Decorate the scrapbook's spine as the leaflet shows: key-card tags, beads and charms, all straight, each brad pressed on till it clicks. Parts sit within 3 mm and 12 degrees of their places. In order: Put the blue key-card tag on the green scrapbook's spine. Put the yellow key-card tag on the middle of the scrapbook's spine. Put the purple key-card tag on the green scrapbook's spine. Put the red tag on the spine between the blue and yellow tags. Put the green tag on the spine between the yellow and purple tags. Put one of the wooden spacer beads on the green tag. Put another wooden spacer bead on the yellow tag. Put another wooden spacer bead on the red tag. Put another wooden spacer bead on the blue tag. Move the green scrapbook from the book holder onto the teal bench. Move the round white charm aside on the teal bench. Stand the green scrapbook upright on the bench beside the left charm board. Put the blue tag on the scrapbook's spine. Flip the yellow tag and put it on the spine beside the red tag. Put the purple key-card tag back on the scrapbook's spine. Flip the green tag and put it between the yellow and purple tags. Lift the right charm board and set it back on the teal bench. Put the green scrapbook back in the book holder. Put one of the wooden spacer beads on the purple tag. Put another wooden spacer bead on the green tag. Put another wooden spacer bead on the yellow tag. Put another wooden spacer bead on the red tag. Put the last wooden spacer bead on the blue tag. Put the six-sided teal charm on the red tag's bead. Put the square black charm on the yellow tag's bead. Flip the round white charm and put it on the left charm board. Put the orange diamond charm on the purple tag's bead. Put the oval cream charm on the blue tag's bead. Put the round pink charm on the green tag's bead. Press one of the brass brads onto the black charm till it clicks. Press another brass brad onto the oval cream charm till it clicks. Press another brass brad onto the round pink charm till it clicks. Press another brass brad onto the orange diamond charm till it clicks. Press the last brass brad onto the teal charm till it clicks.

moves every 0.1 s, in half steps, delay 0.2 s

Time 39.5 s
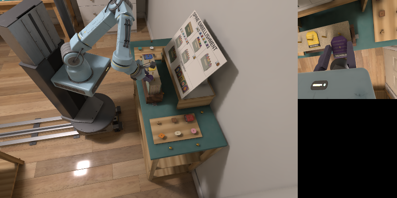C556 R511668395563577513520500402041e471610468

R514500502
R530500506
R536500508
R533500508
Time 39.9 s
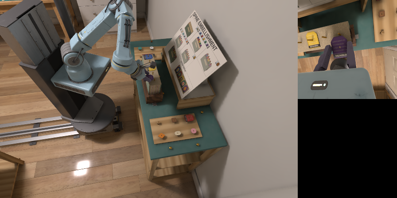C556 R512668395563577513519500402041e471611468

R526504505
R516510504
R507510501
R501512501
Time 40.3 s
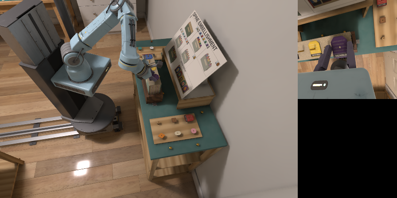C556 R519668397563577513519500402041e472612469

R499516499
R499518499
R500518500
R500518500
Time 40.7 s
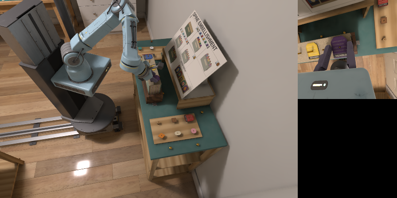C556 R520671397563576512519500402041e473614469

R500512500
hold
hold
hold
